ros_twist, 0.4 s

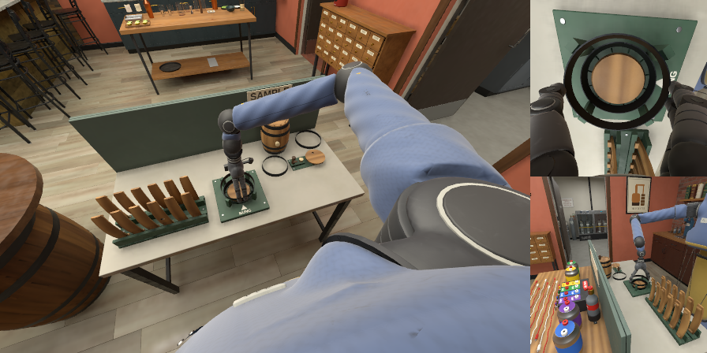R 695 -213 93, 1 3 -100, -98 20 0, 152, tips 0 -99 173, 15 91 177, -15 93 176. Base. Camera 122 -44 890, 54 -31 -79, -50 -87 0

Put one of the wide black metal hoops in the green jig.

twist: {linear: {x: 0.001, y: -0.001, z: -0.001}, angular: {x: 0.00, y: 0.00, z: 0.00}}
gripper: {position: 0.152}
thumb: {thumb_x: 0.000, thumb_y: -0.071, thumb_z: -0.027}
index: {index_x: 0.000, index_y: 0.084, index_z: -0.023}
middle: {middle_x: 0.000, middle_y: 0.034, middle_z: -0.011}
cmd_vel: {linear: {x: 0.000, y: 0.000}, angular: {z: 0.000}}
